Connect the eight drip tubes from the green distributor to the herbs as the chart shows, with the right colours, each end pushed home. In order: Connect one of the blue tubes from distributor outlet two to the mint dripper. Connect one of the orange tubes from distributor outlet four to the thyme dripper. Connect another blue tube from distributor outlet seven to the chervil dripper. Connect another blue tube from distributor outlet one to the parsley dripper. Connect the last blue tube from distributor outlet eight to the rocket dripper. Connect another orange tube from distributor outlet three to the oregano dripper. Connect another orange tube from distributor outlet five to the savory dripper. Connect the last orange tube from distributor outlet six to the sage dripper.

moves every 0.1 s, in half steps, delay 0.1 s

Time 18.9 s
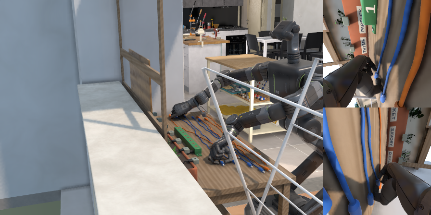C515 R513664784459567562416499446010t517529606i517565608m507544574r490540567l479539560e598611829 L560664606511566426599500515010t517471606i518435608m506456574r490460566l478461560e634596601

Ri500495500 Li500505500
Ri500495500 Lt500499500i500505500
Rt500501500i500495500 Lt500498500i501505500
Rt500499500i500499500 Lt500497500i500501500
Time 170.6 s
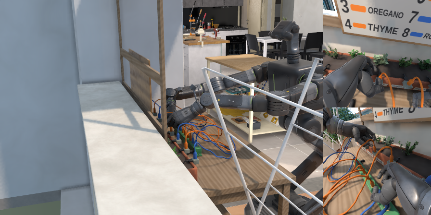C515 R517648696555572458440499420014t517526606i518566608m506544574r490541566l478539560e575609765 L507630654458572555580502560012t518472606i517435608m507455570r490459561l478460556e621596613

R496456514500524500500 L574444458501496498500r500500502l500500502e559472442
R495442511500530500500t501501500 L585458455500496500500r500500502e568482440
R495428517500534500500 L590472452501496498500m500500501l500500501
R499418527500534500500 L592478452501496498500
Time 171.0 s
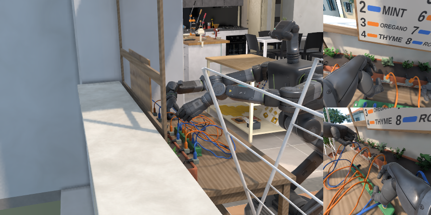C515 R514638699548572450429499430012t516528606i518566608m506544574r490541566l478539560e575608780 L520619646456573553578502563011t518472606i517434608m506457573r490460565l479461559e633590602

R504418545500534500500 L594482453
R515426560502532499500 L594480453499498498500
R526442571502532499500 L593482455499498498500
R535458578500532500500 L593480457501496498500
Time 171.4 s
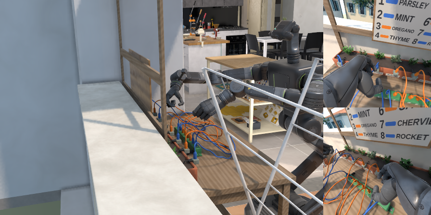C515 R514623707535573441414500449011t517528606i518566608m506544574r490541566l478539560e578602798 L539615636455573551576501565011t518472606i517434608m506457574r490460566l478461559e650589591

R540470583500534500500 L594482453501496498500e593492471
R543476584501534498500 L594482453499496498500
R546478583501532498500 L594482453
R544478582500532500500 L589482454501498498500
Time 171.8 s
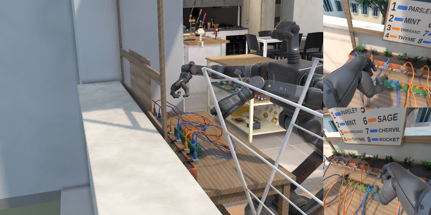C515 R521616723519573435404500471011t517528606i518566608m506544574r490541566l478539560e587598819 L558611626454574550574501567011t518472606i517434608m506457574r490460566l478461559e669588585

R544480582502532501500 L577484461501496498500
R543480584502532499500 L562486469
R543478584502532499500 L545490479
R542480582501534498500 L529494485
